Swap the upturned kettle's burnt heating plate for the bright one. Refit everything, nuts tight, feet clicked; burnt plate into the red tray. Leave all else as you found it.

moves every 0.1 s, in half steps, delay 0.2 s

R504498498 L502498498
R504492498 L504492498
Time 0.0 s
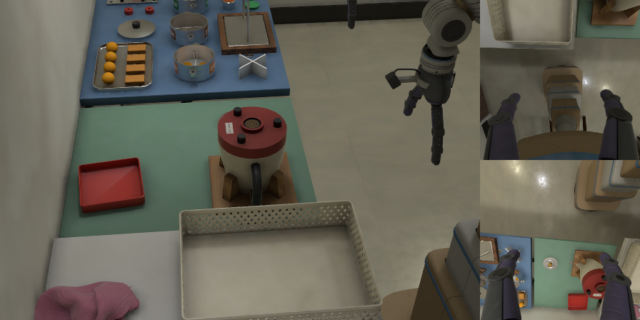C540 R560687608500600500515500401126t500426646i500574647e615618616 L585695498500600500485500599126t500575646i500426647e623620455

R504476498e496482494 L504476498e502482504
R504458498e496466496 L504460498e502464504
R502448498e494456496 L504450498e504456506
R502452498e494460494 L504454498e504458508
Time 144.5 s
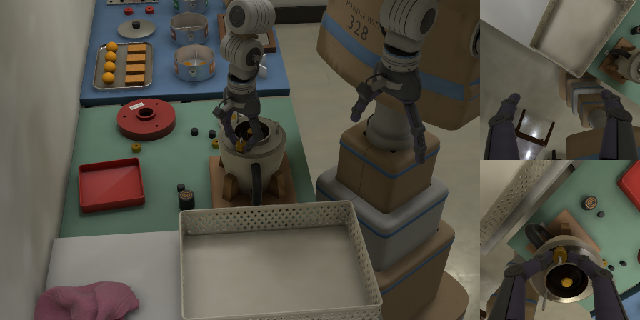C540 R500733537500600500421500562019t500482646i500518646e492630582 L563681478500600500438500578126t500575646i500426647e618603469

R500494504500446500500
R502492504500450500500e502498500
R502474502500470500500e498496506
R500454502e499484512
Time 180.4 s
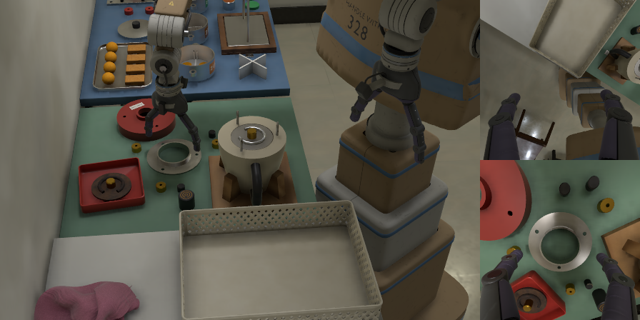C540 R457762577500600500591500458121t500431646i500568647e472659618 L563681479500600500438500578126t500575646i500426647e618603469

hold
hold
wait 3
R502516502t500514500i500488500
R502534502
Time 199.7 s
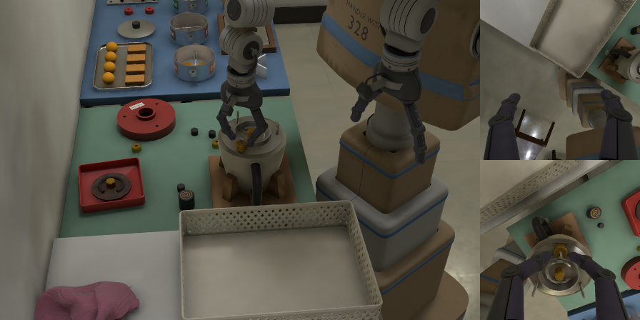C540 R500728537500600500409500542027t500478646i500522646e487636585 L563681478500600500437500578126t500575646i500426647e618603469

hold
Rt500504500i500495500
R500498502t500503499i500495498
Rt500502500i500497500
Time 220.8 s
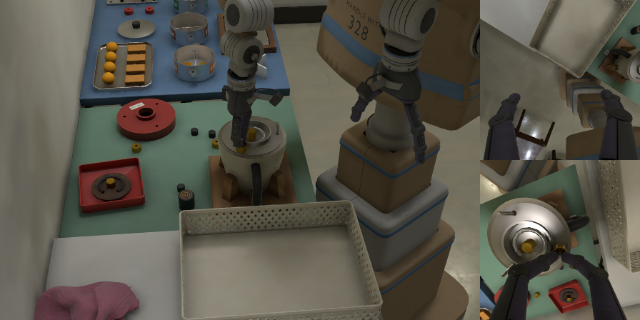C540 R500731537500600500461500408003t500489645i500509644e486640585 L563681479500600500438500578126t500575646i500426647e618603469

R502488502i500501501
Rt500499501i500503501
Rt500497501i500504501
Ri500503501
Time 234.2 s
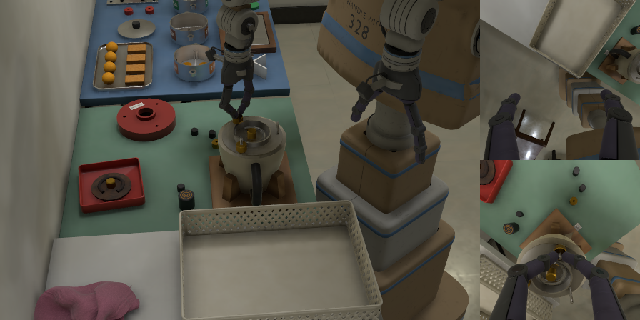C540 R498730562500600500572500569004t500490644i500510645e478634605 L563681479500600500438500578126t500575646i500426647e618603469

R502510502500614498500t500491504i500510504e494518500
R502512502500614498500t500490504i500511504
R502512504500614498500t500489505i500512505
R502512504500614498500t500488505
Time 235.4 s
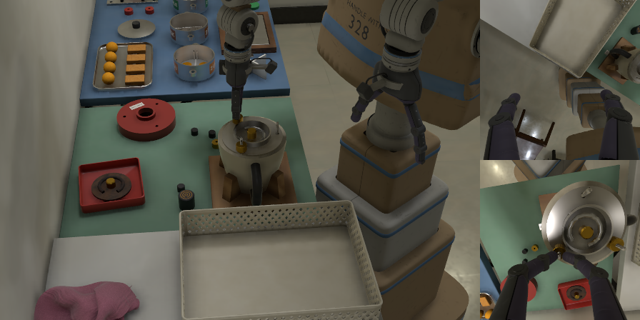C540 R498729562499600500490500400006t500488645i500511646e477636606 L564681479500600500438500578126t500575646i500426647e618603469

R504494506500518500500i500517504
R502494502500456500500t500504498
R502496502500408500500t500511496i500500499
R502496502500386500500t500512496i500490497
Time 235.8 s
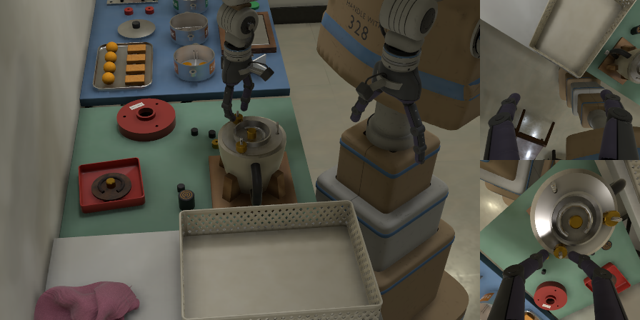C540 R498729562500600500450500414035t500472650i500524650e477637606 L563681479500600500438500578126t500575646i500426647e618603469

R502496502500384500500i500488497e504488498
R502498500500380500500
R502498500500382500500t500501500
R502498502500380500500e504490496
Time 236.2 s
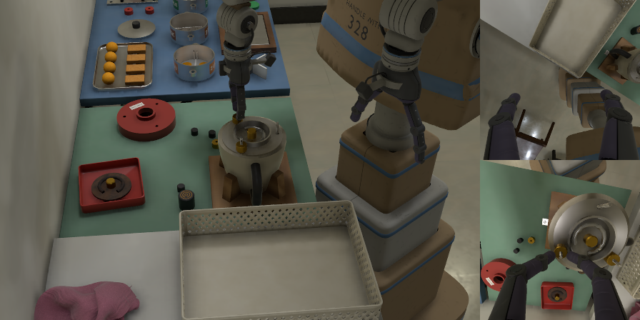C540 R498729562500600500531500405015t500485646i500517647e478635606 L563681479500600500438500578126t500575646i500426647e618603469

R502498502500382500500
R502496500500382500500
R500498500500380500500
R500498502500380500500
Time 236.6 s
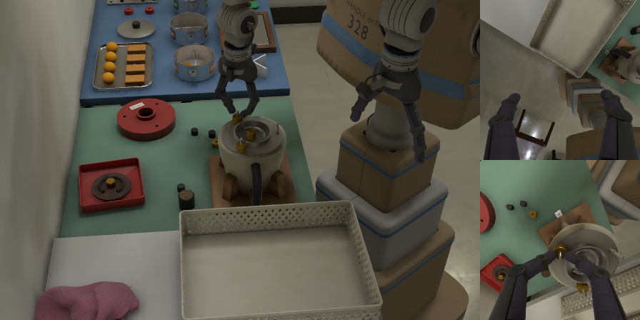C540 R498729562500600500593500464013t500485646i500515647e478633605 L563681479500600500438500578126t500575646i500426647e618602469

R502498502500380500500
R504498502500380500500
R502498502500380500500
R502496502498380500500e506488498
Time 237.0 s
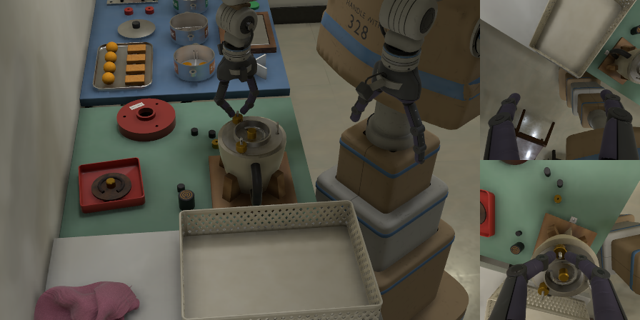C540 R498729562500600500587500550013t500485646i500515647e479632605 L563681479500600500438500578126t500575646i500426647e618603469

R502496500498380500500
R502498502500384500500
R502498502500382500500
R502498500500384500500e506488494
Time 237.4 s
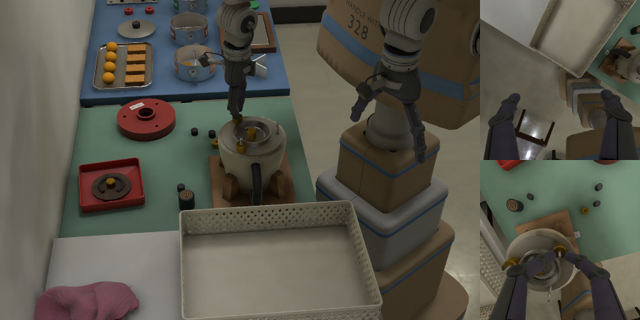C540 R498729562500600500526500597013t500485646i500515647e480630605 L563681479500600500438500578126t500575646i500426647e618603469

R502498502500384500500
R502498502498382500500
R500498502498382500500
R500498502500382500500e508488494
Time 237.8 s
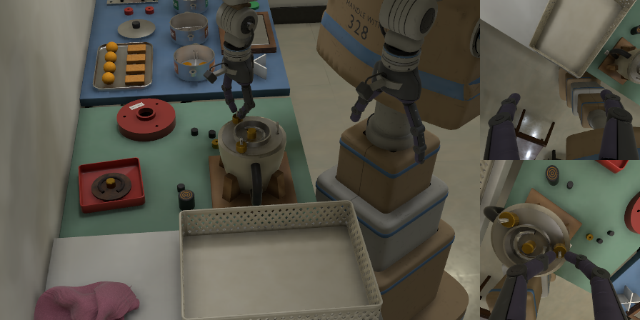C540 R498729562500600500432500574013t500485646i500515647e481628604 L563681479500600500438500578126t500575646i500426647e618603469

R502498500500384500500
R502496500500382500500
R502496502500390500500
R502498502500432500500
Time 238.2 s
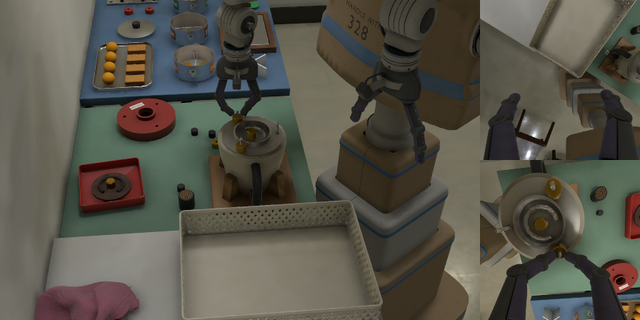C540 R498729562500600500400500494013t500485646i500515647e482626603 L563681479500600500438500578126t500575646i500426647e618603469

R502498502500476500500
hold
hold
R502508502498500500500
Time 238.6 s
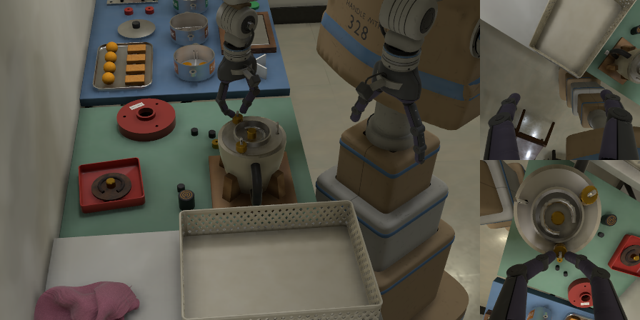C540 R498729562500600500411500454013t500485646i500515647e483625603 L563681479500600500438500578126t500575646i500426647e618603469

R502516500498508500500
R502512500500550500500e496512492
R502508502500594500500i500500501e496512494
R502508502500614500500t500501500e492516498
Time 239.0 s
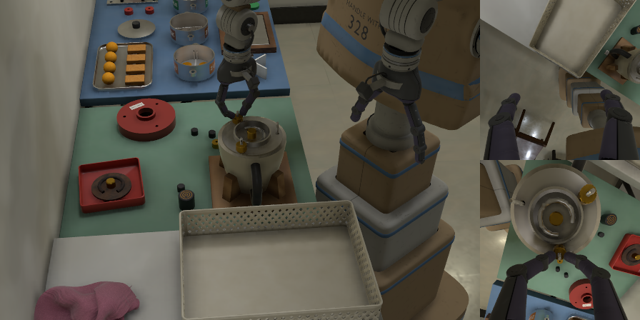C540 R497730562500600499408500460012t500485646i500514646e482626603 L563681479500600500438500578126t500575646i500426647e618603469

R502508502500620498500t500505498i500493498e492520500
R502508502500622498500t500510496i500487495e492520500
R502508502500618500500t500512495i500483493e492520498
R504508502500618500500t500511496e492520498
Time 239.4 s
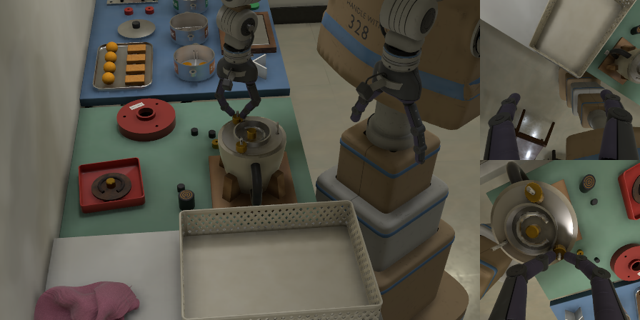C540 R497730562500600500405500532011t500485646i500514646e482627603 L563681479500600500438500578126t500575646i500426647e618603469

R504508502500622500500i500483493e492520498
R502508500500618500500e490518501
R502508500500620500500e492518500
R502508500500622500500e492518500
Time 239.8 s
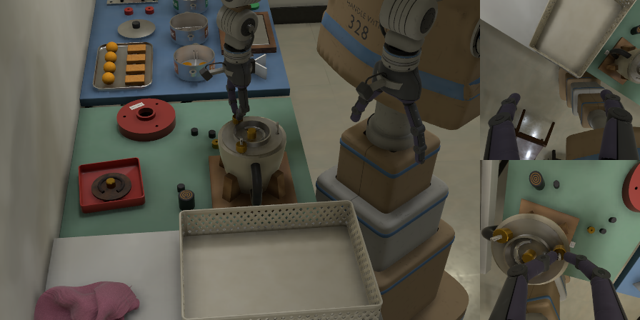C540 R498730562500600500475500597009t500488645i500513645e480630604 L563681479500600500438500578126t500575646i500426647e618603469

R502508500498620500500e492518502
R502508500498620500500e492518502
R500508500500620500500e494518498
R500508500500618500500e494518498
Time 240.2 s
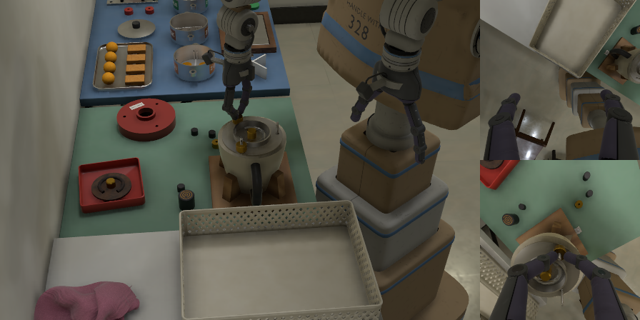C540 R498730562500600500560500580009t500488645i500513645e479632605 L563681479500600500438500578126t500575646i500426647e618603469

R500508502500618500500e494518500
R500508502500620500500e494520498
R500508502500622500500e494520498
R500508502500618500500e494516500
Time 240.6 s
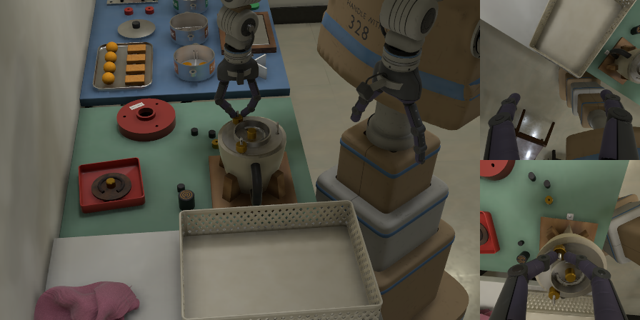C540 R498730562500600500599500516009t500488645i500514645e478634605 L563681479500600500438500578126t500575646i500426647e618603469

R500508502500620500500e494518500
R500508502500622500500e494518500
R500508504500620500500e496516500
R500508504500622500500e496516500
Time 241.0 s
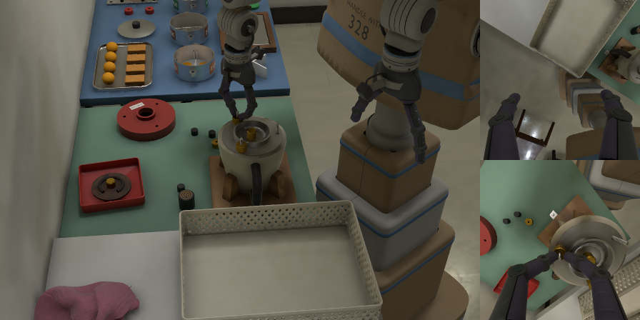C540 R498730562500600500566500425009t500488645i500513645e477637605 L563681479500600500438500578126t500575646i500426647e618603469

R500508504500620500500e496520498
R500510504500620500500e496516498
R500508504500610500500e502496496
R502498504500570500500e504486498
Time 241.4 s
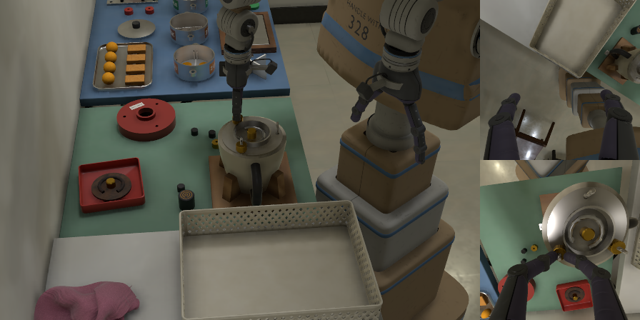C540 R498730562500600500482500402009t500488645i500513645e477639606 L563681479500600500437500578126t500575646i500426647e618603469

R502490504500518500500
R502488504500456500500t500509496i500484494
R502490504500408500500t500507497i500487495
R502492502500386500500t500503498i500491496e504486500
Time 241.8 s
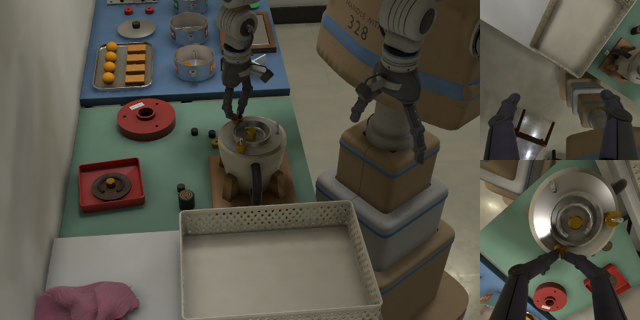C540 R498730562500600500450500414008t500489645i500513646e477637606 L563681478500600500438500578126t500575646i500426647e618603469

R502494502500382500500t500497501i500503501e506486496
R502496502500382500500t500497502i500504502
R502498502500382500500
R502498500500382500500t500496501i500503501
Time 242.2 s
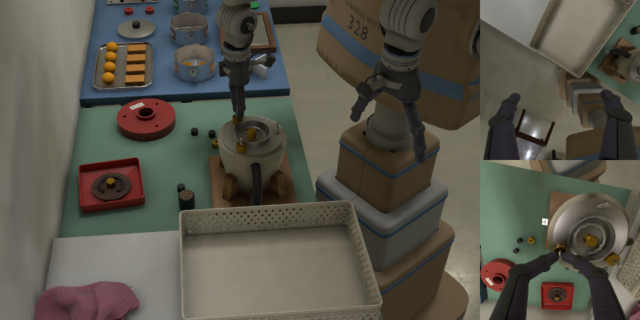C540 R498729562500600500531500405004t500490644i500511645e478634606 L563681479500600500438500578126t500575646i500426647e618603469

R502498500500380500500
R502498500500384500500t500498500
R502496502498382500500
R500496502498382500500e506488498
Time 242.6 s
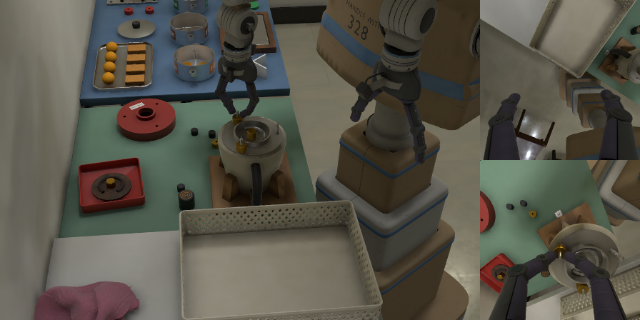C540 R498729562500600500589500455011t500486646i500514647e478634605 L563681479500600500438500578126t500575646i500426647e618603469

R500498502500382500500
R502498502500380502500
R504498502500380502500
R502498500500380500500e506490494
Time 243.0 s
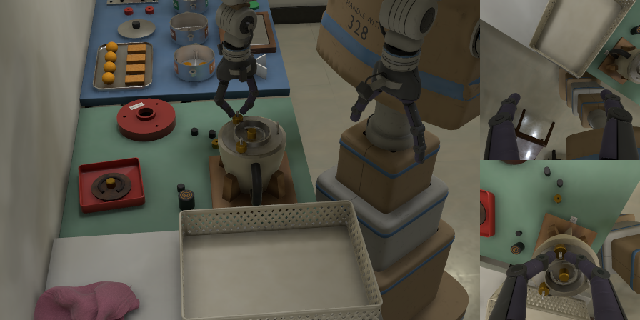C540 R497729562500600500592500540012t500485646i500514647e479631605 L563681479500600500438500578126t500575646i500426647e618603469

R502498500500382500500
R502498502500384500500
R502498502500382500500
R502498502500382500500e506488496
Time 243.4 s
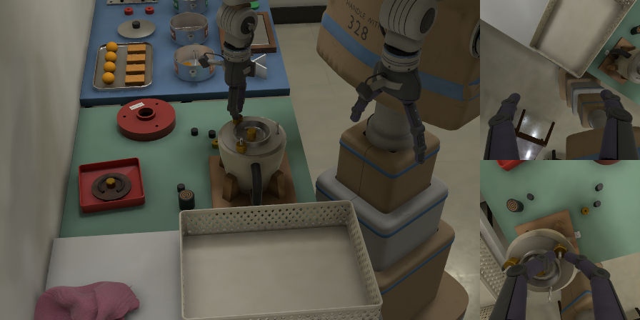C540 R498729562500600500515500599012t500485646i500514647e480629604 L563681479500600500438500578126t500575646i500426647e618603469

R502498502500382500500
R502496502500382500500
R502496502498384500500
R500498500498382500500
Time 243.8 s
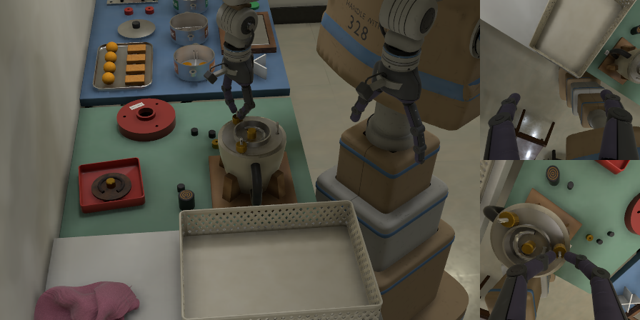C540 R498729562500600500440500580012t500485646i500514647e482627604 L563681479500600500438500578126t500575646i500426647e618603469

R500498500500382500500
R502498502500382500500
R502498502500388500500
R502498502500430500500
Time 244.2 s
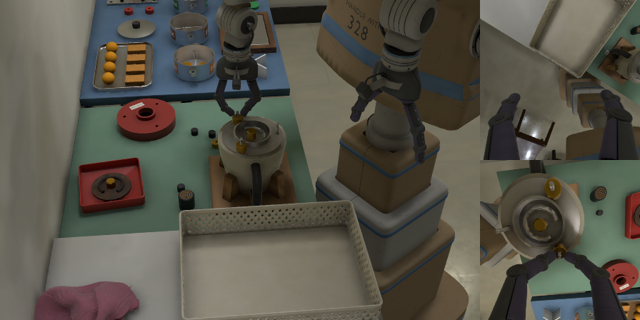C540 R498729562500600500400500494012t500485646i500514647e482626604 L563681479500600500438500578126t500575646i500426647e618603469

R502498502500476500500
hold
hold
R502506500
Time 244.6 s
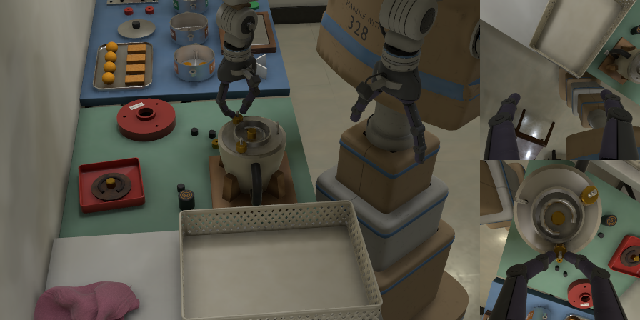C540 R498729562500600500412500453012t500485646i500514647e483625603 L563681479500600500438500578126t500575646i500426647e618603469

R502514500500508500500
R502512500500550500500e496510492
R502508502500594500500
R502508502500616500500t500503499i500496499
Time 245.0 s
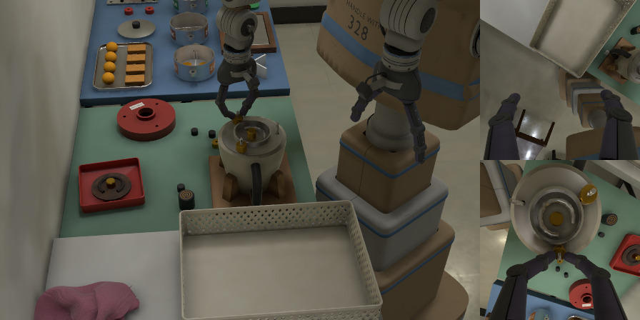C540 R498730562500600500409500459012t500485646i500514645e482626603 L563681479500600500438500578126t500575646i500426647e618603469

R502508502500620500500t500508497i500489496
R502508502500620500500t500513495i500483493e492518500
R502508502500620500500e494516498
R502508502498618500500t500510496e494516500
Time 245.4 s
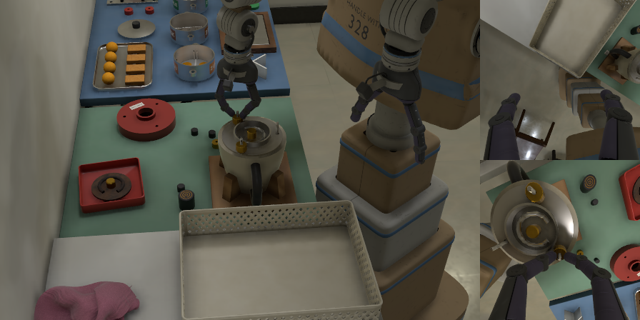C540 R497730562500600500409500542009t500488645i500514645e481628603 L563681479500600500438500578126t500575646i500426647e618603469

R502508502498620500500
R502508502500620498500
R502508500500620498500
R502508500500622500500
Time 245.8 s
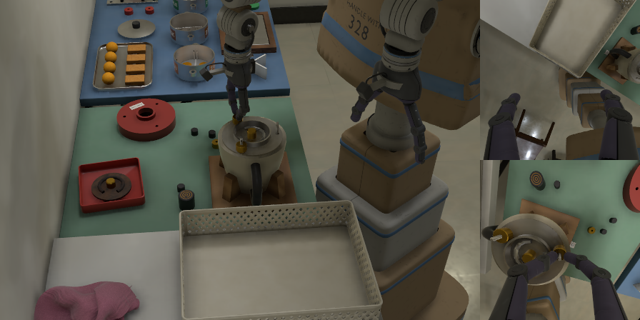C540 R498730562500600500475500597009t500488645i500514645e480630604 L563681479500600500438500578126t500575646i500426647e618603469

R502508500500620500500e496514496
R502508500500622500500e494512500
R502508500500620500500e494516498
R500508500500620500500e492518502
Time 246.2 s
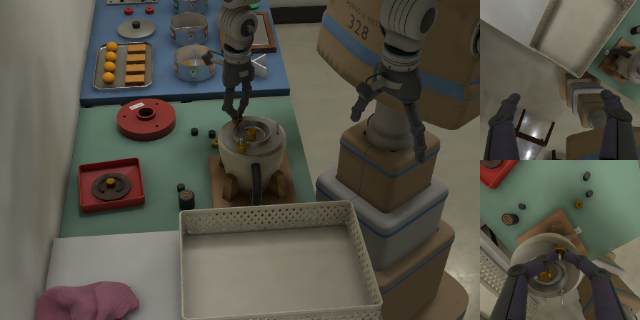C540 R498730562500600500559500580009t500488645i500514645e479633605 L563681479500600500438500578126t500575646i500426647e618603469

R500508500500622500500e494518500
R500508500500620500500e494518500
R500508502500622500500e494518500
R500508502500622500500e496516498
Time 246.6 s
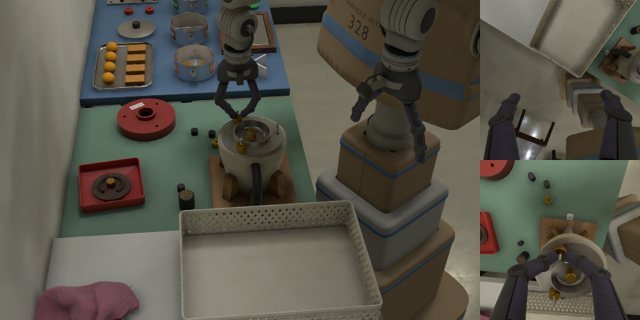C540 R498730562500600500600500505009t500488645i500514645e478635605 L563681479500600500438500578126t500575646i500426647e618603469

R500508502500618500500
R500508502500620500500
R500508502500620500500
R500508502500620500500e496512500
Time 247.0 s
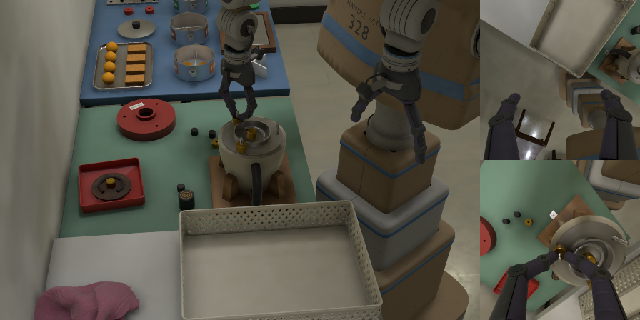C540 R498730562500600500566500425009t500488645i500514645e477637606 L563681479500600500438500578126t500575646i500426647e618603469

R500508502500620500500e500502496
R500508504500622500500e502498496
R500506504500612500500e500502498
R500498504500572500500
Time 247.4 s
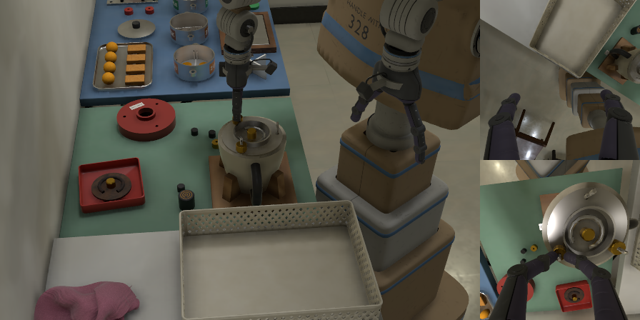C540 R498730562500600500483500401009t500488645i500513645e477638606 L563681479500600500438500578126t500575646i500426647e618603469

R502488504500518500500
R502488504500456502500
R502490502500408502500i500484493
R502494502500386500500t500505499i500493498e504488498
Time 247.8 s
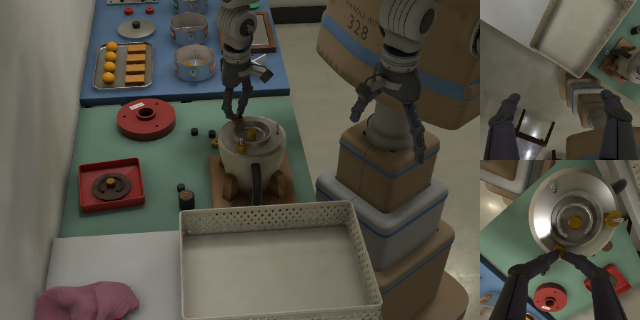C540 R498730562500600500450500413003t500490644i500510644e477637606 L563681478500600500438500578126t500575646i500426647e618603469

R502494502500380500500t500498501i500503501
R502494502500380500500t500496502i500504502
R502496502500384500500e504492498
R502498500500382500500t500497501
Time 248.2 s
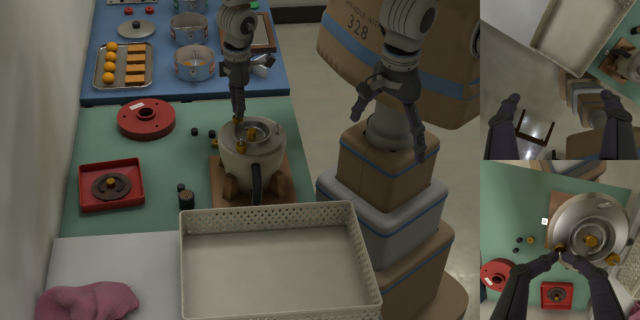C540 R498729562500600500532500405004t500490645i500510645e478635606 L563681479500600500438500578126t500575646i500426647e618603469

R502498500500384500500t500497501i500502501
R502498502500382500500t500498500
R502498502500384502500
R502498502500382502500
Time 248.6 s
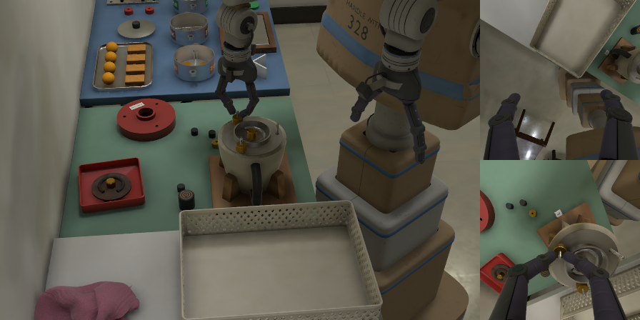C540 R498729562500600500594500465010t500486646i500513646e478634606 L563681479500600500437500578126t500575646i500426647e618603469

R502498502500384500500
R502498500500384500500e504492496
R500498500500382500500
R502496502500380500500e506486496
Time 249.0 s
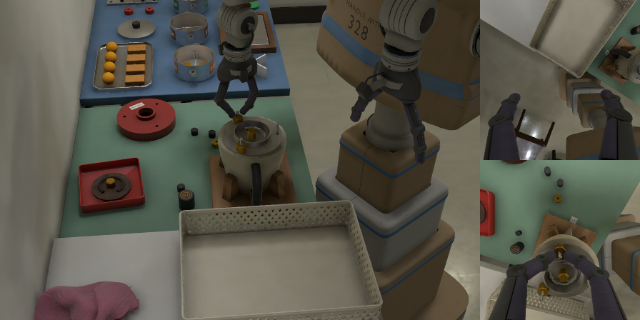C540 R498729562500600500587500550011t500485646i500514647e479633605 L563681479500600500438500578126t500575646i500426647e618603469

R502496502500382500500
R502498502500380500500
R502498500500382500500
R502498502498380500500e508490494
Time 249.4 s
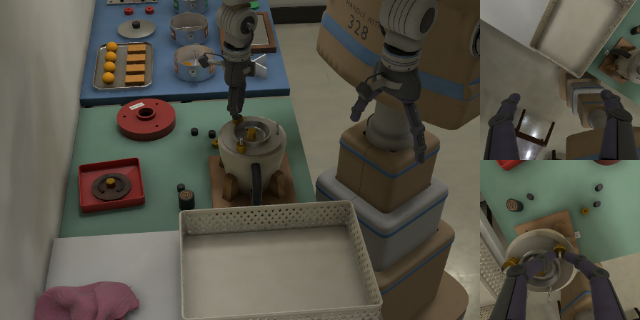C540 R498729562500600500515500599012t500485646i500514647e480630605 L563681479500600500438500578126t500575646i500426647e618603469

R502498502498380500500
R502496502500382502500
R502498502500384502500
R502498502500382500500
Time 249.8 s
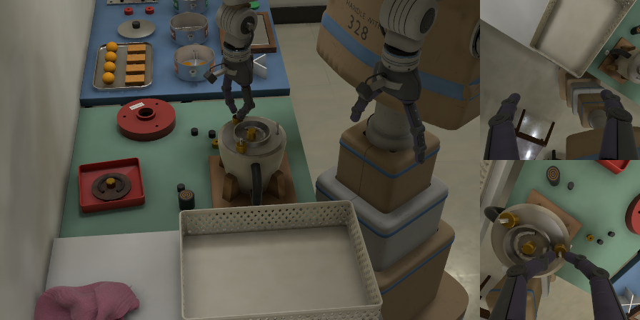C540 R498729562500600500440500580012t500485646i500514647e481628604 L563681479500600500438500578126t500575646i500426647e618603469

R502498502500380500500
R500498500500380500500
R500498500500390500500
R502496502500432500500
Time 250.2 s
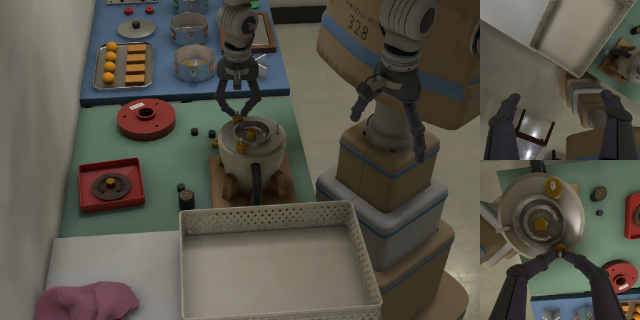C540 R498729562500600500400500493012t500485646i500514647e482626603 L563681479500600500438500578126t500575646i500426647e618603469

R502496502500474500500
hold
hold
R502510502
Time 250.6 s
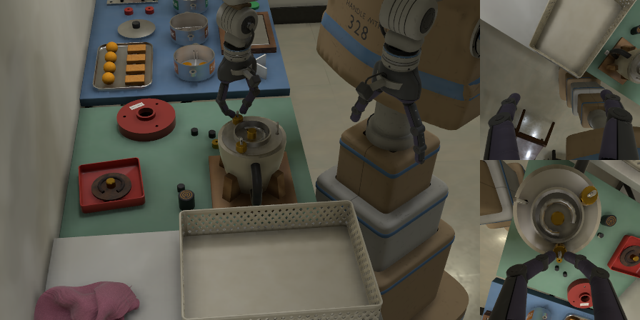C540 R498729562500600500412500453012t500485646i500514647e483625603 L563681479500600500438500578126t500575646i500426647e618603469

R504518502500510500500
R502512502500550500500
R504510502500592498500i500501501e494514498
R504510502500614498500e494516498
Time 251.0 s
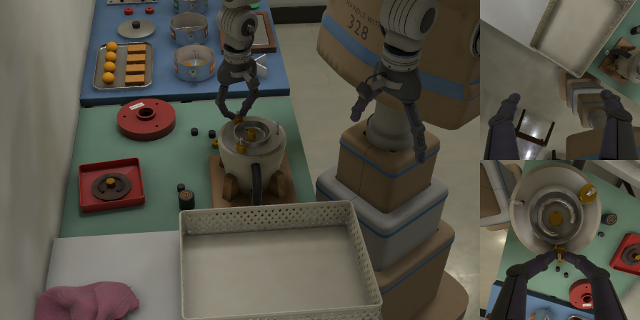C540 R497730562499600500408499460011t500485646i500513646e482627603 L563681479500600500438500578126t500575646i500426647e618603469

R504510502500618500500t500505498i500493498e492518498
R502510502500622500500t500510496i500486495e492520498
R502510502500620498500t500512495i500482493e490520501
R504508502500622498500e490520501
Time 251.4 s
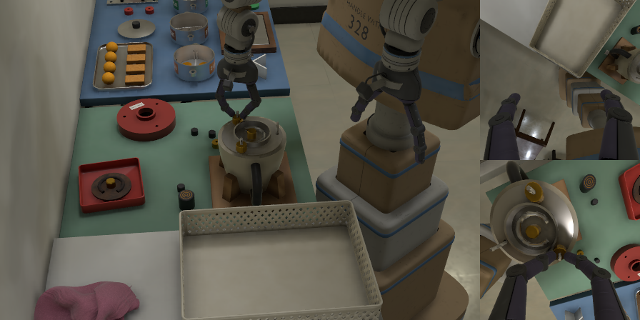C540 R498730562499600500409499541010t500486645i500514645e481628603 L563681479500600500438500578126t500575646i500426647e618603469

R504508502500618500500e492520498
R502510500500618500500e492520498
R502510500500618500500e492518500
R502510500500620500500e492520500
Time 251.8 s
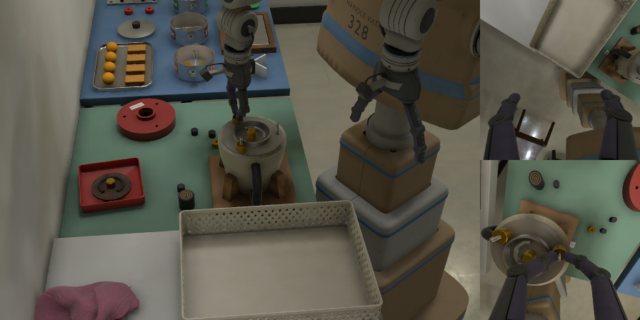C540 R498731562500600500465500594009t500488644i500513645e480631604 L563681479500600500438500578126t500575646i500426647e618603469

R502510500498620500500e492520502
R502510500498622500500e492518502
R500510500500620500500e492518500
R500510500500620500500e492520500
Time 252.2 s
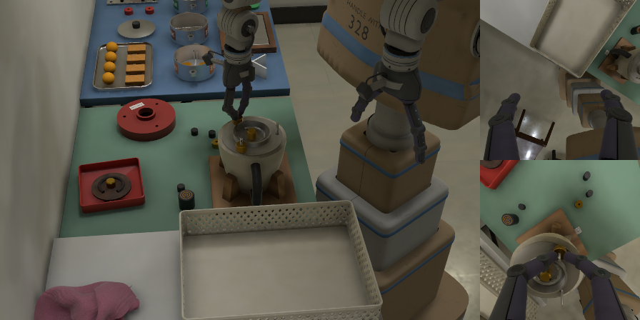C540 R498731562500600500551500586009t500488644i500513645e479633605 L563681479500600500438500578126t500575646i500426647e618603469

R500510502500618500500e494518500
R500510502500620500500e494518500
R500510502500620500500e494518500
R500510502500620500500e494518500
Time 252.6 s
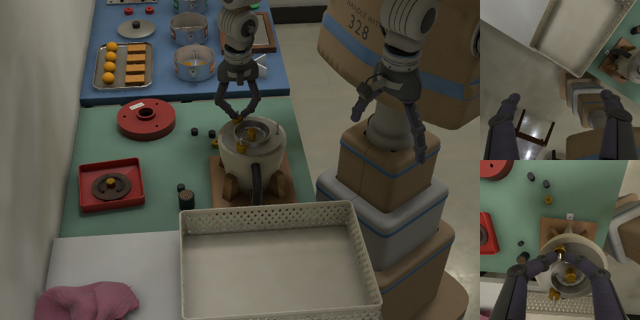C540 R498731562500600500600500504009t500488644i500513645e478635605 L563681479500600500438500578126t500575646i500426647e618603469

R500510502500620500500e494518500
R500510504500620500500e494516502
R500510504500618500500
R502510506500618500500
